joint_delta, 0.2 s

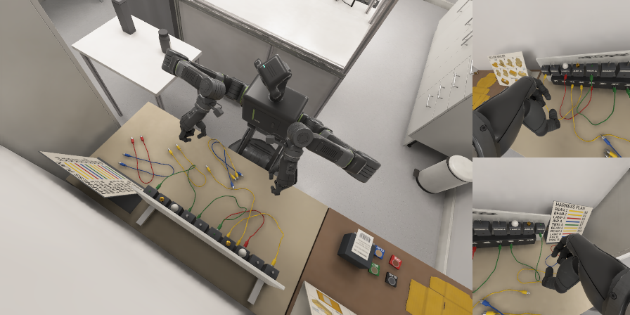R joints 146 43 -91 108 -89 101 -78, 471 -173 322, 16 23 -96, 82 -58 0, 13, tips 17 27 106, 17 66 108, 6 44 74, -10 40 66, -21 39 59. L joints 141 45 -85 109 -91 104 -79, 468 175 321, 16 -23 -96, -82 -57 0, 12, tips 17 -28 106, 17 -66 108, 7 -43 74, -10 -40 66, -22 -39 59. Torso joints 173. Base. Camera 812 145 1105, -42 -16 -89, -51 85 9

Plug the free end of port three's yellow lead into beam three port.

R500498500499500500501499t500500500i500500500m500500500r500500500l500500500 L500502500500500500499501t500500500i500500500m500500500r500500500l500500500 B500453501
